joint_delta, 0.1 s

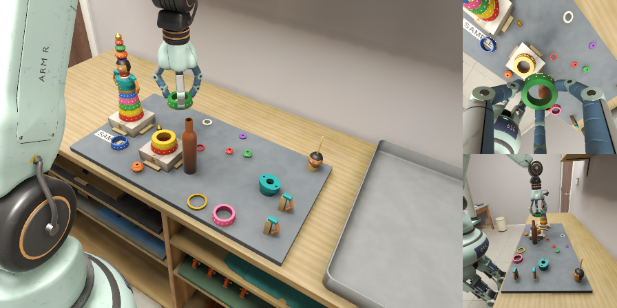R joints -13 17 104 -3 52 93, 452 103 228, 1 -1 -100, 21 -98 1, 54, tips 0 -36 146, 30 17 146, -30 17 145. Torso joints 286. Base. Camera -107 -354 678, 66 35 -67, 52 -85 7

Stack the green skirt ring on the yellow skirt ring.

R461519534496451543485t500517495i477488491m523487491 B500500500
